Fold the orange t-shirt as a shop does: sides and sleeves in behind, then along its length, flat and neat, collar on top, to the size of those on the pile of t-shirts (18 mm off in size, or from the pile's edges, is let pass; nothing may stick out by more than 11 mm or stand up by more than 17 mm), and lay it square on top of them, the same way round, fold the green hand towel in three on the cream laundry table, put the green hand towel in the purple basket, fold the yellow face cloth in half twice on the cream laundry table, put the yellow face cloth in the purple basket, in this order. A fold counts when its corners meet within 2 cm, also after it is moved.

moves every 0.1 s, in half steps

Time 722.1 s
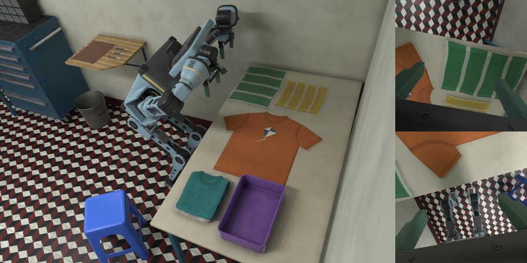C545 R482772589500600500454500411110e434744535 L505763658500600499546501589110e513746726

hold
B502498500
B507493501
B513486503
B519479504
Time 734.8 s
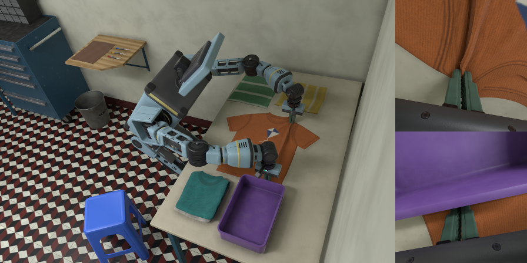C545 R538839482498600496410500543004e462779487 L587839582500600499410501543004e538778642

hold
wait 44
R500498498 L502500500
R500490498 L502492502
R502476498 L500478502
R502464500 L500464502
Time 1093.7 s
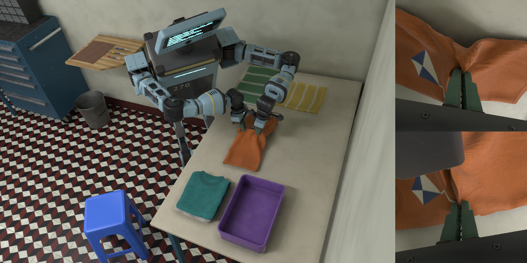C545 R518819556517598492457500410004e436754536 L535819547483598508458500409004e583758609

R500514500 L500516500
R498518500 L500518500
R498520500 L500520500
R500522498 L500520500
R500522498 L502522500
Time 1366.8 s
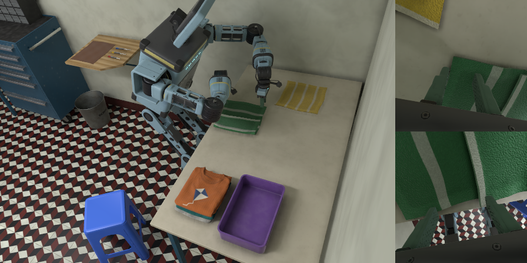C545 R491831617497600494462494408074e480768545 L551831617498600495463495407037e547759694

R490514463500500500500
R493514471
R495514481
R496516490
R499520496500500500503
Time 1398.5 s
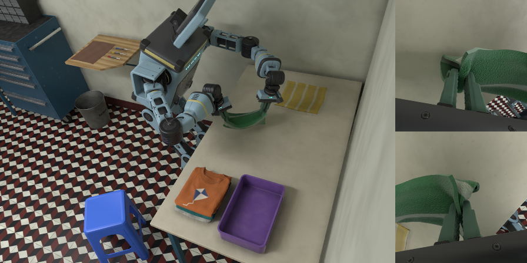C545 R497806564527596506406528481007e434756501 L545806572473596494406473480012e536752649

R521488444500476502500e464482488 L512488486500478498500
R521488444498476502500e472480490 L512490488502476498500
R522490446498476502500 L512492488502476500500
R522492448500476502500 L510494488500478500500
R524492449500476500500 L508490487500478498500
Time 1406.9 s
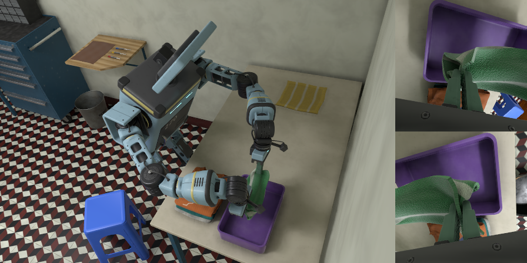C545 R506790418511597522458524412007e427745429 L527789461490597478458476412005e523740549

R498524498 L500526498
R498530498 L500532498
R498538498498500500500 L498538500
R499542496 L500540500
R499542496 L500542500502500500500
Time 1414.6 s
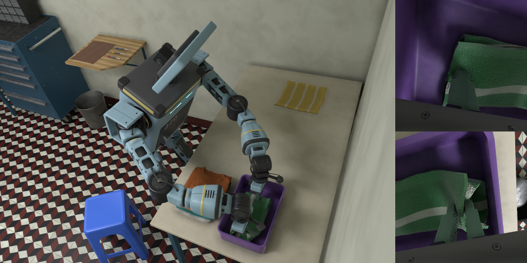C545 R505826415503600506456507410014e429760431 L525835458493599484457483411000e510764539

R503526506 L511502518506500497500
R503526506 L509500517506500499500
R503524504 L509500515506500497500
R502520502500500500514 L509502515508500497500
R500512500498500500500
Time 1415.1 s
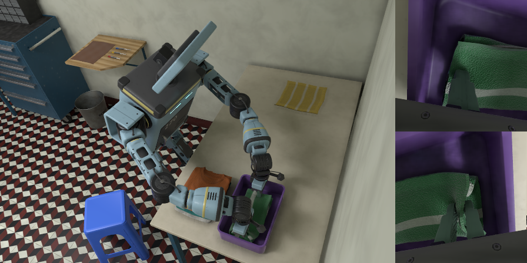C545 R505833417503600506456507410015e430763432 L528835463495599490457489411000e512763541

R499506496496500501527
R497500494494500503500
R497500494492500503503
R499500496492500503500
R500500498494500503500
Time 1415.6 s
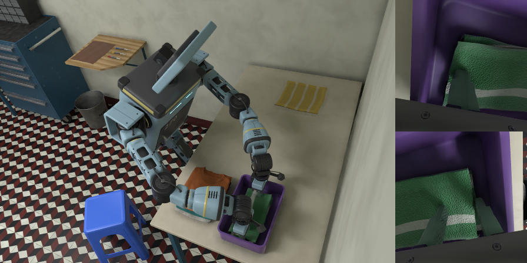C545 R505834415501600501456501410045e430763432 L528835463495599491457489411000e512763541

hold
hold
hold
R500494498 L500494500
R497484496 L500484500
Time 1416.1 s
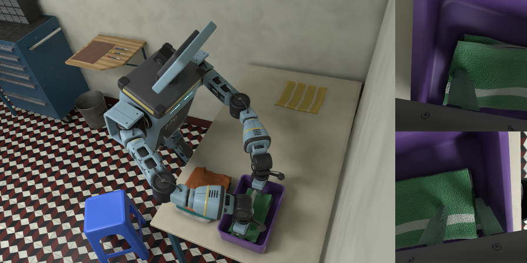C545 R505833415500600500456500410045e430763432 L528834463495599491457490411000e512763541

R497474496 L502470502
R498466498 L501460504
R500456500 L503450506
R500450500 L505444507
R500448500 L506442509
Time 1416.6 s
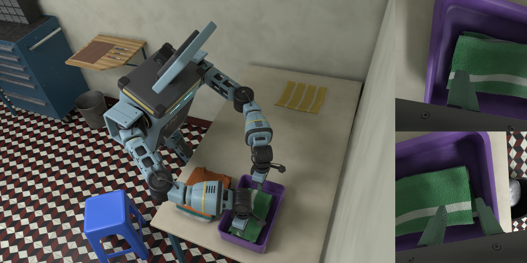C545 R504822415500600500456500410045e429758431 L529821464495599490457489410000e518757544

R498452500 L506448511
R500458500 L506458511
R500470500 L505468507
R500482500 L503482504
hold
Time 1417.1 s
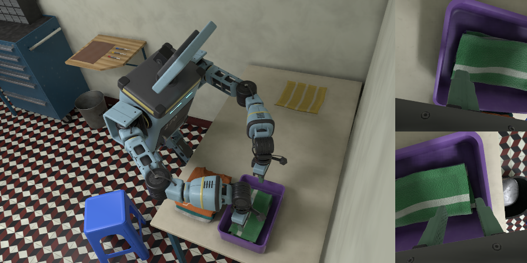C545 R504813415500600500456500410045e428753430 L530812466495599490457489410000e522751547

hold
hold
hold
L501502508
L503502518
L507502529
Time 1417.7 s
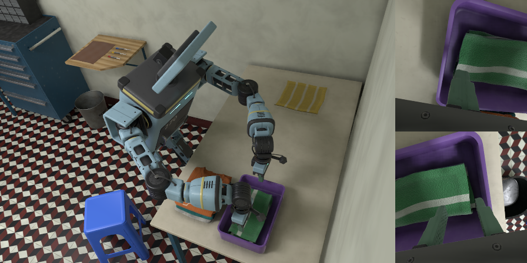C545 R504813415500600500456500410045e428753430 L530813469495599490457489410000e523751549

L508502537
L509504543
L509504545
L509504543
L506504539
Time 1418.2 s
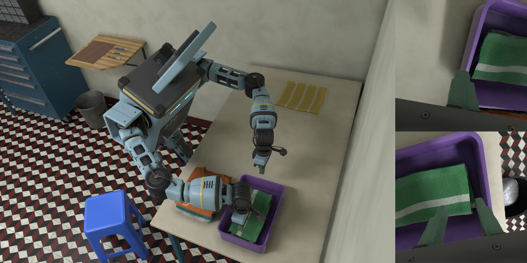C545 R504813415500600500456500410045e428753430 L532814480495599490457489410000e532751561

L505504530
L504502522
L502502512
hold
hold
hold
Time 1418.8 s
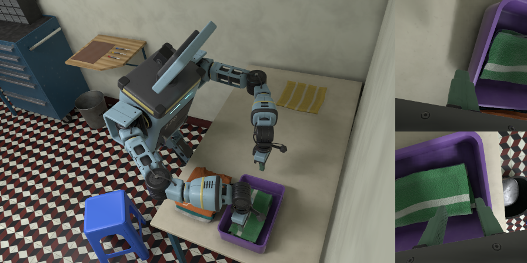C545 R504813415500600500456500410045e428753430 L533814484495599490457489410000e535751566

hold
L500498490500500498510
L499496480497500496512
L497496468497500496500
L497496460497500496510
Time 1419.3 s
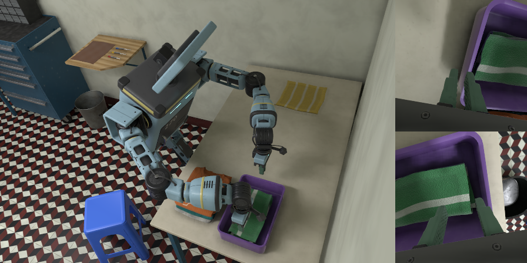C545 R504813415500600500456500410045e428753430 L532814479497599489457489411019e533751562

L498498454495500495500
L498500450495500495506
L498504450495500497500
L499510447495500497506
L500520449496500499500
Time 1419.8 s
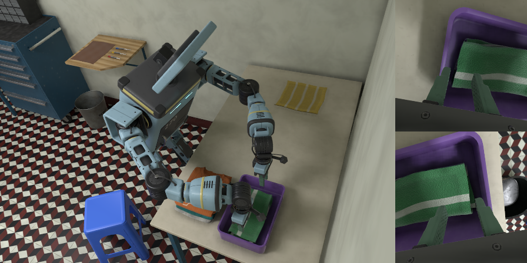C545 R504813415500600500456500410045e428753430 L532815465501599485456487411034e525752551

L497528454
L497536470498500500500
L498538486
L501542496
L500542498500500500503
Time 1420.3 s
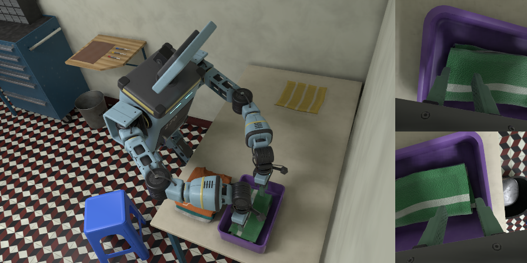C545 R504813415500600500456500410045e428753430 L532825460500599484456486411034e516758543

L500536500
L500528500
L500528500
L500530500
L500524500
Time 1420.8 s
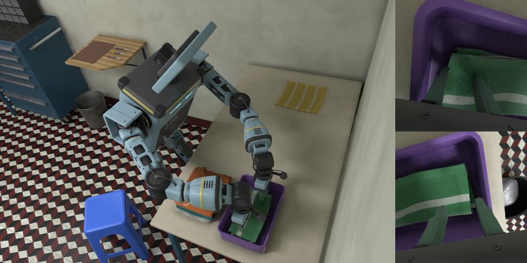C545 R504813415500600500456500410045e428753430 L532833460500599485456486411037e513763541

L500518500
L500510500500500500497
L500504500498500500492
L500500498
L500500498496500503494
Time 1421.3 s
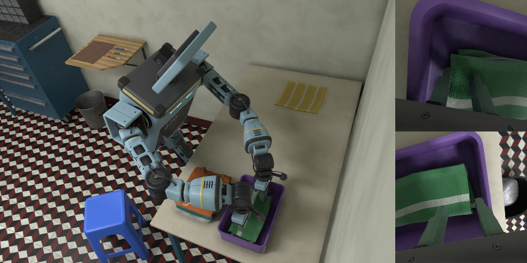C545 R504813415500600500456500410045e428753430 L532835460500599484456485412024e512764541

L497500496496500503500
L499500496496500503494
L497500496496500503500
L500502498496500501494
L499500496494500501500
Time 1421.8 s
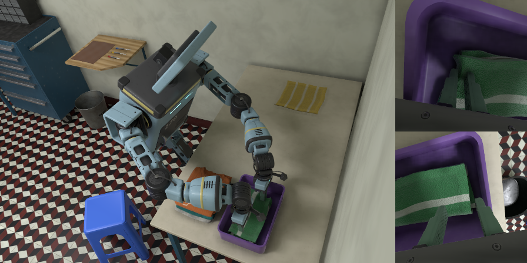C545 R504813415500600500456500410045e428753430 L531835459498598480456481412012e514765543

L499500496496500503494
L497500496498500502494
hold
L498500498
L498498500
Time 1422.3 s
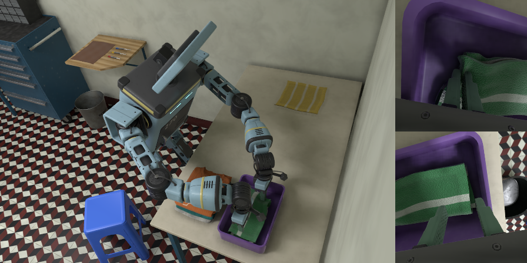C545 R504813415500600500456500410045e428753430 L531835458497598478456479412005e514765543

L496490501
L496480501
L492472501
L488466502
L485466505
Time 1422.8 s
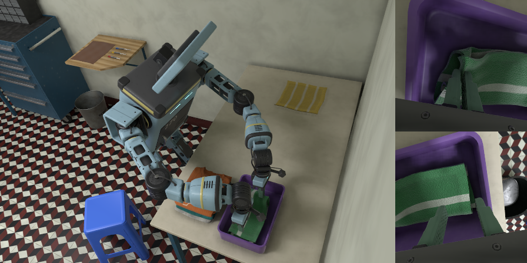C545 R504813415500600500456500410045e428753430 L529828459497598478456479413005e517762545

L481468505
L488480504
hold
L500500500
hold
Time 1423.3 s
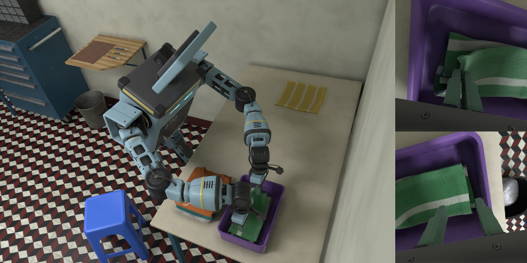C545 R504813415500600500456500410045e428753430 L527825459497598478456479412005e520759547

hold
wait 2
R503502508 L496502503
R507506517500500500504e504494501 L495502505
R512510526 L493502507498502502500
R515514530500500500506 L491504508
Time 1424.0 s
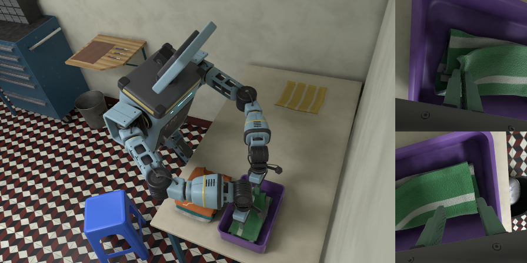C545 R506815419500600500456500410053e429753430 L525825460496597477456478413005e521759548

R515520532 L489506508499500504500
R513524530500500500504 L489508510
R510526527 L491508510499500504500
R509530521 L489510508499500504500e507500507
R509534515 L491510508501500504500
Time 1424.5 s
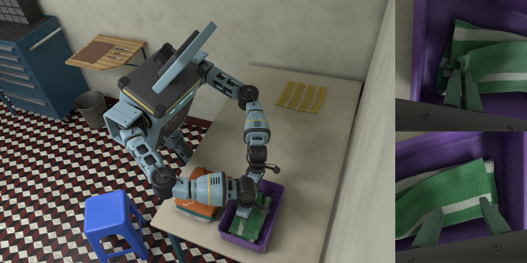C545 R509822426500600500456500410057e432756432 L522828462493597476457476413005e523760551

R508536511500500500503 L491510508501500504500
R504538510 L493514507
R503536506 L493514507501500504500
R502530502 L493512505
R500524502 L494512503498500502500
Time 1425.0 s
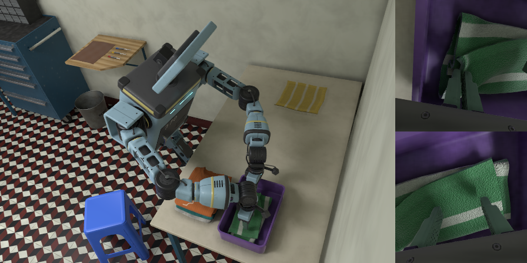C545 R510831428500600500456500410060e434761434 L520831464490597477457475413005e524762552

R500522500 L496510503498500502500
R500522500 L499508504
R500520500 L498510502
R500514500 L500514502
R500508500 L500516500
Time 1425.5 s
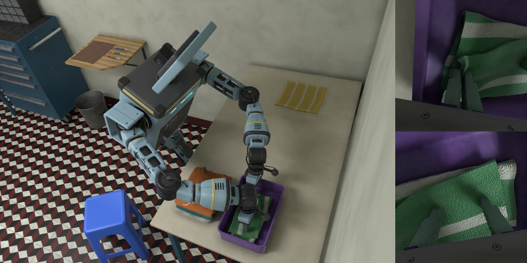C545 R510836428500600500456500410060e435763435 L520834465489597476458474413005e524764553

L500514500
L500510500
hold
hold
L500498500
L500492500
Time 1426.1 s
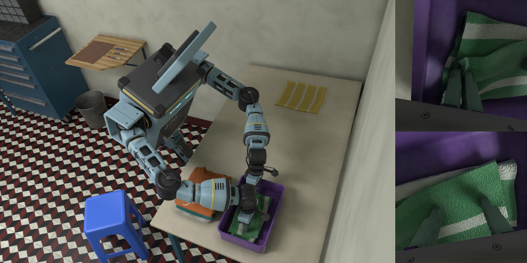C545 R510836428500600500456500410060e435764435 L520835465489596476458474413005e524765553

L498488500
L496486501498500502500
L492490503497500507500
L489498506499500508500
L491508506499500508500
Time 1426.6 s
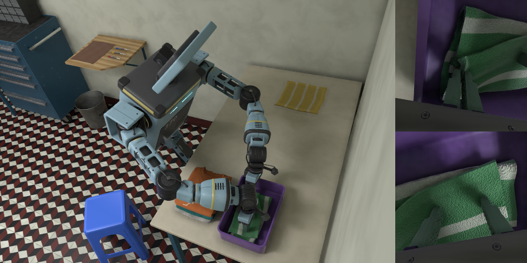C545 R510836428500600500456500410060e435764435 L518832466485596475459471414005e525764554

L492514503499500506500
L496514501499500504500
L500510500
L500506500
hold
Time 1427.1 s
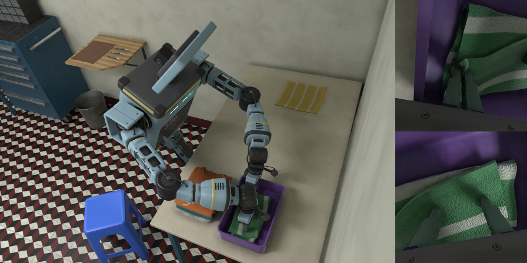C545 R510836428500600500456500410060e435764435 L518835466482595474460469414005e525766555

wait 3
L496502503
L494502503
L493502505
L493502505
L491502506
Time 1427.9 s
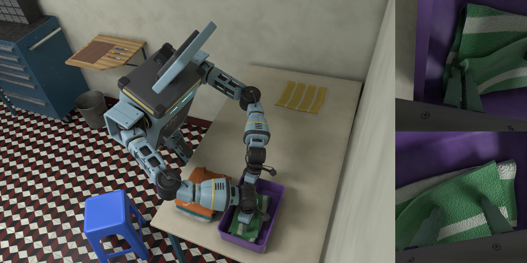C545 R510836428500600500456500410060e435764435 L516835466482595474460469414005e526766556

L493502507
L495502505
hold
hold
hold
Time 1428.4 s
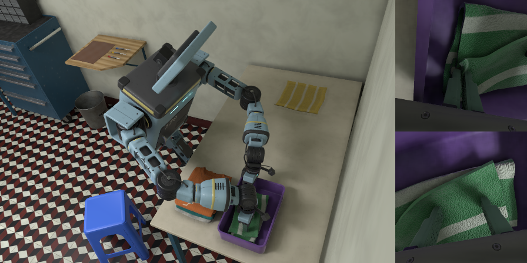C545 R510836428500600500456500410060e435764435 L515835467482595474460469414005e526766556

R502490498
R502480498500500500497
R502470500502500500500 L500502502
R503466506504500499489
R508474511506500497500
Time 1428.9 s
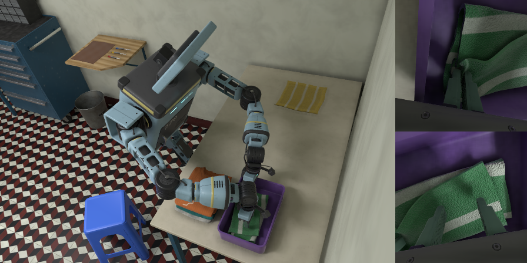C545 R511829429501600502456502410049e434761434 L515835467482595474460469414005e527766556

R513484516509500494487
R521490529511500494500
R529492540513500494488
R532494549513500494500
R531498552513500494492
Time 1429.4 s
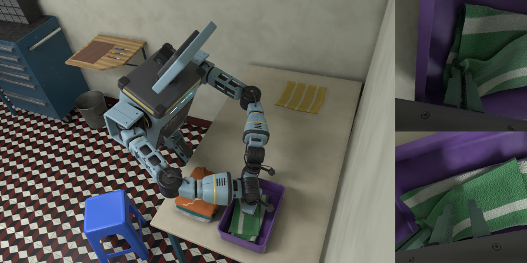C545 R517827439506599513457515411017e437761436 L515835467482595474460469414005e526766556

R531500552513500494500
R528502548513500494493
R526506548513500494500
R524510549511500492493
R521516543511500492500
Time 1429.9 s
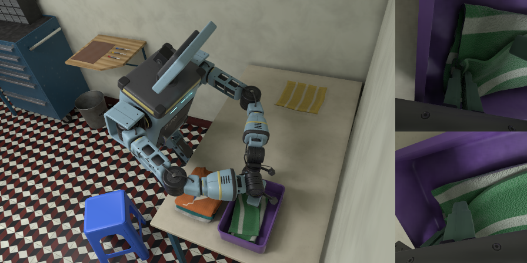C545 R525829452512596525458527413000e441765440 L515835467482595474460469414005e526766556

R518520534511500494500
R511524520510500496500
R506528511506500497500
R503528506
R500522502
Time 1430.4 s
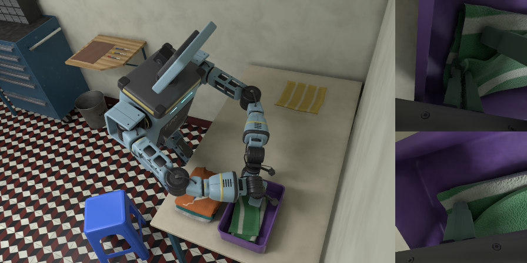C545 R527835457515594530459534415000e442770443 L515835467482595474460469414005e526766556

R500514500
R500504500502500500500
hold
R500502498500500500500
hold
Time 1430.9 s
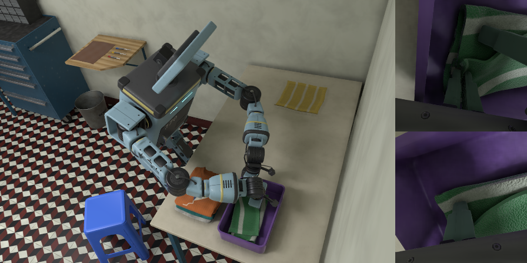C545 R527836457515594531459534415000e442771443 L515835467482595474460469414005e526766556

R504502497 L504502497
R508500497 L509502494
R511500494 L511502494
R511502494 L511502494500500498500
R511502494 L509502494
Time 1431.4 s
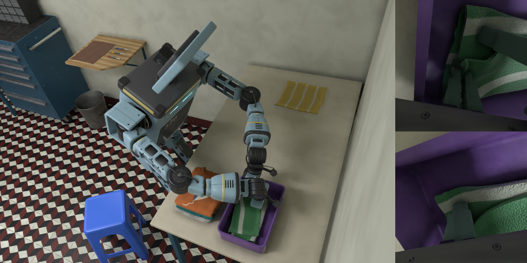C545 R529836456515594531459534415000e444770445 L517835466483595474459469414005e526766555

R511500494 L509500494
R511500494 L511502494
R509502494 L511502494498500498500
R508504497
R504504499 L502500498
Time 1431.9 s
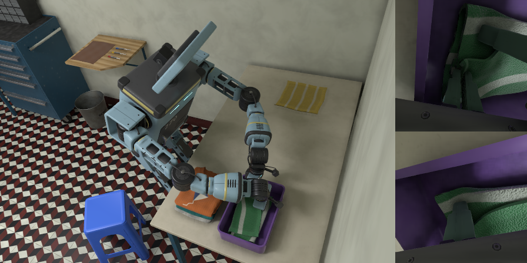C545 R531837454515594531459534415000e448770448 L519835465484595473459469414005e525766555

L498500500
L496502501
L492502503
L490502504
L493502505
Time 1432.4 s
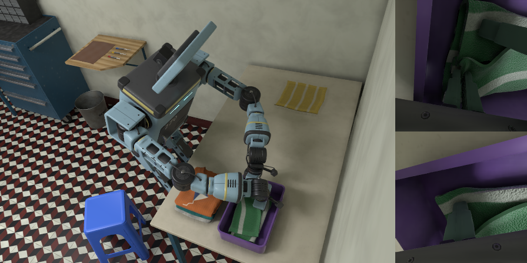C545 R531837454515594531459534415000e448770449 L518835466484595473459469414005e526766555

L493502505
L492500503
L494500503
hold
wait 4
L498502498
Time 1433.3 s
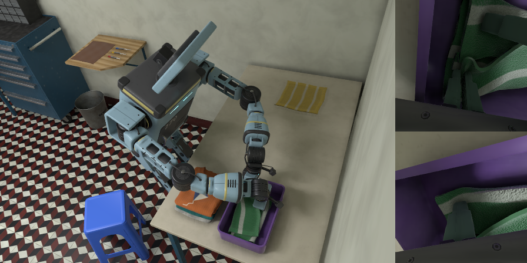C545 R531837454515594531459534415000e448770449 L516835467484595473459469414005e526766556

hold
hold
hold
L500496500500500498500
L500488502497498494500
L500480502496498488500
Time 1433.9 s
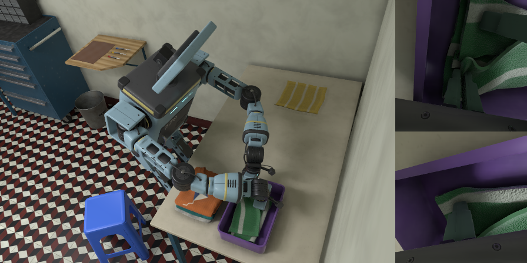C545 R531837454515594531459534415000e448770449 L516834467486595473459469414005e527765557

L498476502493500485500
L496472503493500483500
L497474505493500483500
L497476505491500483500
L497480505493500481500
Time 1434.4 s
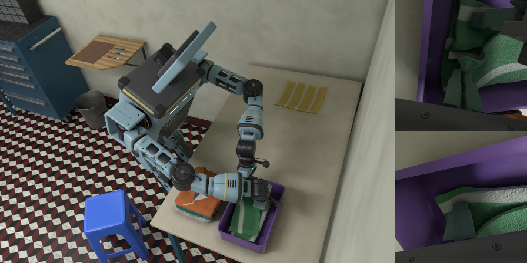C545 R531837454515594531459534415000e448770449 L515827468501594466454470416005e530758559

L495482505493500481500
L493484505493500481500
L495486507493498481500
L495484507491498481500
L493484507491500481500
